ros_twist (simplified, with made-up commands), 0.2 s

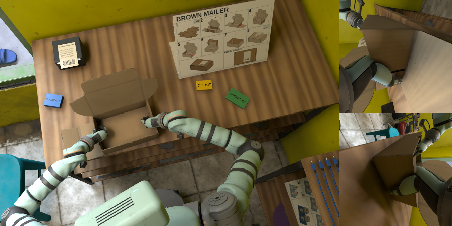R 476 -96 20, 54 -3 -84, -4 100 -7, 11, tips 9 32 105, 18 55 104, 4 57 104. L 470 131 15, 65 12 -75, -20 98 -2, 0, tips 8 -28 104, 17 -36 103, 4 -38 104. Base. Camera 76 -74 1296, 31 -7 -95, -19 -98 2

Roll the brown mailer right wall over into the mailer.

right_twist: {linear: {x: 0.000, y: 0.000, z: 0.000}, angular: {x: 0.00, y: 0.00, z: 0.00}}
right_gripper: {position: 0.000}
right_thumb: {thumb_x: 0.000, thumb_y: -0.004, thumb_z: 0.005}
right_index: {index_x: 0.000, index_y: 0.000, index_z: 0.000}
right_middle: {middle_x: 0.000, middle_y: 0.000, middle_z: 0.000}
left_twist: {linear: {x: 0.000, y: 0.000, z: 0.000}, angular: {x: 0.00, y: 0.00, z: 0.00}}
left_gripper: {position: 0.000}
left_thumb: {thumb_x: 0.000, thumb_y: 0.000, thumb_z: 0.000}
left_index: {index_x: 0.000, index_y: 0.000, index_z: 0.000}
left_middle: {middle_x: 0.000, middle_y: 0.000, middle_z: 0.000}
cmd_vel: {linear: {x: 0.000, y: 0.000}, angular: {z: 0.00}}
